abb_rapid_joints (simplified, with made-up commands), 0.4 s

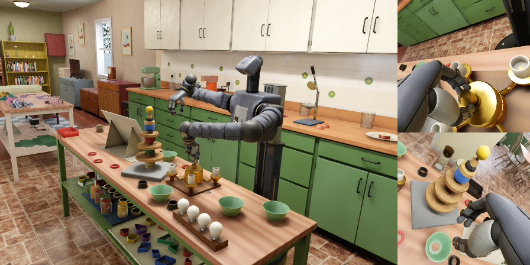R joints 101 66 -70 132 -97 88 -125, 429 -210 320, 0 0 -100, 98 21 0, 25, tips 15 27 125, 24 66 125, 6 67 125, -10 41 66, -22 39 59. L joints 87 41 -95 95 124 -75 -80, 452 111 130, 0 0 -100, 61 79 0, 23, tips 15 -27 124, 24 -66 125, 6 -65 125, -10 -43 56, -22 -41 51. Torso joints 633. Base. Camera 1037 1418 663, -41 -88 -26, -91 41 3
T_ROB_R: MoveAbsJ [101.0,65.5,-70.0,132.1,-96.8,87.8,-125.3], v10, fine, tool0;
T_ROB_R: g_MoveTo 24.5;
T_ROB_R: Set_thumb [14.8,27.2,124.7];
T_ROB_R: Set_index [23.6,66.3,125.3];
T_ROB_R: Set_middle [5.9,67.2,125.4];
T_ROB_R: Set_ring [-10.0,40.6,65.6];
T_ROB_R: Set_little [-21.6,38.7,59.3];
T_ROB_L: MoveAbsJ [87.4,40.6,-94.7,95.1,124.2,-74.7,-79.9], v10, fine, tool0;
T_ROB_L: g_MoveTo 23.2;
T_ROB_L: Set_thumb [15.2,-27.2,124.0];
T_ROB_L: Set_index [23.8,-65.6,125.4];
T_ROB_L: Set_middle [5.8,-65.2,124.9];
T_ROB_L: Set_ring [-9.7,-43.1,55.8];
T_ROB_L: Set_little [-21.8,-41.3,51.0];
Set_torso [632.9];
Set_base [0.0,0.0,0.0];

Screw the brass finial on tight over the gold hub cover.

T_ROB_R: MoveAbsJ [101.7,65.1,-69.6,131.7,-96.0,88.4,-125.4], v10, fine, tool0;
T_ROB_R: g_MoveTo 24.4;
T_ROB_R: Set_thumb [14.9,27.5,124.8];
T_ROB_R: Set_index [23.5,66.4,125.3];
T_ROB_R: Set_ring [-10.0,40.5,65.3];
T_ROB_R: Set_little [-21.3,38.7,59.4];
T_ROB_L: MoveAbsJ [89.6,45.1,-97.0,100.9,122.1,-65.1,-66.8], v60, fine, tool0;
T_ROB_L: g_MoveTo 30.1;
T_ROB_L: Set_thumb [15.3,-24.5,124.2];
T_ROB_L: Set_index [23.9,-70.2,125.5];
T_ROB_L: Set_middle [5.8,-69.6,125.2];
T_ROB_L: Set_ring [-9.8,-43.3,55.6];
T_ROB_L: Set_little [-21.0,-40.5,51.7];
Set_torso [627.8];
